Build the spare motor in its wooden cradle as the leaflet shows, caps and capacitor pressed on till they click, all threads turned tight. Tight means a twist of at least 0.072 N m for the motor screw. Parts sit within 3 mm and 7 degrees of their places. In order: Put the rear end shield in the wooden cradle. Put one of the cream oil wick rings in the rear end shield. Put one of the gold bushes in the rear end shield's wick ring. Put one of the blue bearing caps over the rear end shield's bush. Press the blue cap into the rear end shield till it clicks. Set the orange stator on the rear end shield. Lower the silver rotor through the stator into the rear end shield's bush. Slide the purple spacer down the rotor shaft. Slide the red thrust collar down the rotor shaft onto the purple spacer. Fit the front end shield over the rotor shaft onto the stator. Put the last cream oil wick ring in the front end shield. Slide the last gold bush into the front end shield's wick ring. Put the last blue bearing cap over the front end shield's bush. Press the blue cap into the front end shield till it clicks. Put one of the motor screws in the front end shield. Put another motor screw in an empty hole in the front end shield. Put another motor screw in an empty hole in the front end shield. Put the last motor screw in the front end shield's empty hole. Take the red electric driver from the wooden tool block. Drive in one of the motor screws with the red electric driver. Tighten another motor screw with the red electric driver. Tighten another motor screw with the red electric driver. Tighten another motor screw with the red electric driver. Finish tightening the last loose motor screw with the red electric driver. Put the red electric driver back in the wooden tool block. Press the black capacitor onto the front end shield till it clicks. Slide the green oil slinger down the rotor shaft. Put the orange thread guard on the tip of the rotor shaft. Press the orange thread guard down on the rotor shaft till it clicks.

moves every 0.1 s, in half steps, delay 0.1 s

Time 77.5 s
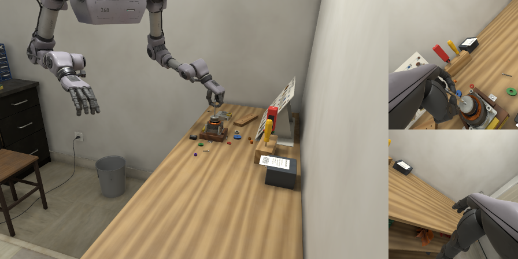C525 R408594486518593469573466441096t515488623i526605624m505606625r484606622l460602603e330561577 L532626595508600496417509554000t515464609i521447609m505455563r488458557l472460551e449568665

L500506500
L500506500
L500508500
L500508500
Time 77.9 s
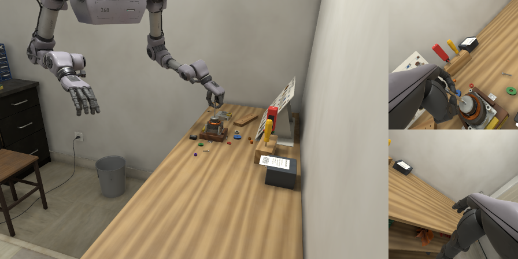C525 R408594486518593469573466441096t515488623i526605624m505606625r484606622l460602603e330561577 L532627595508600496416509554000t515464609i521447609m505455563r488458557l472460551e449568664

L503506499
L503506499
L502506501
L500506500
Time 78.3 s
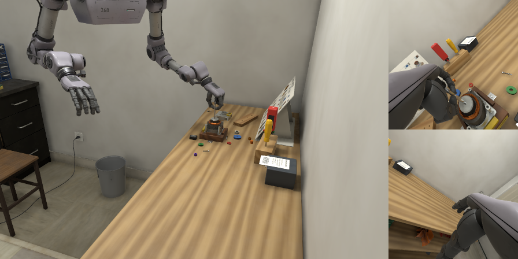C525 R408594486518593469573466441096t515488623i526605624m505606625r484606622l460602603e330561577 L532629595508600496417509554000t515464609i521447609m505455563r488458557l472460551e449568664

L502506501
L503506499
L502508501
L500510500
